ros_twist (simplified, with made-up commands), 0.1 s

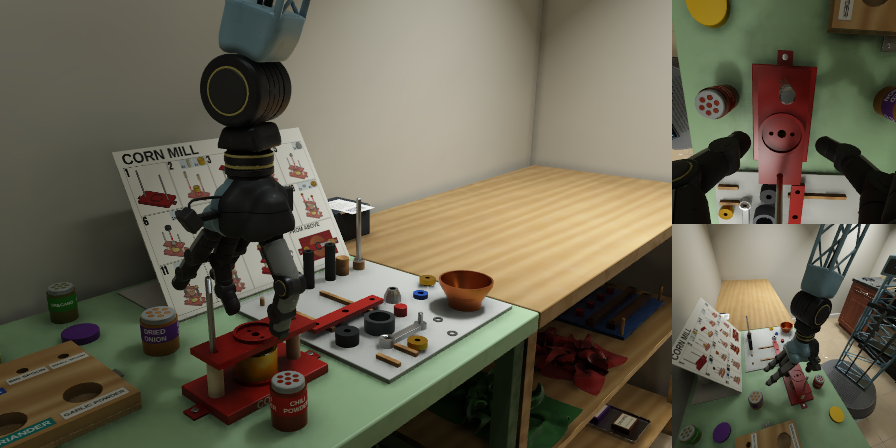R 697 -82 107, 1 1 -100, 93 -37 1, 71, tips 0 -49 176, 30 125 157, 0 46 178, -30 122 159. Camera 320 546 431, 37 -89 -28, -92 -38 -1

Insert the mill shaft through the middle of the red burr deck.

twist: {linear: {x: 0.000, y: 0.000, z: 0.059}, angular: {x: 0.00, y: 0.00, z: 0.00}}
gripper: {position: 0.070}
thumb: {thumb_x: 0.000, thumb_y: 0.000, thumb_z: 0.000}
index: {index_x: 0.000, index_y: 0.000, index_z: 0.000}
middle: {middle_x: 0.000, middle_y: -0.018, middle_z: 0.000}
ring: {ring_x: 0.000, ring_y: 0.000, ring_z: 0.000}
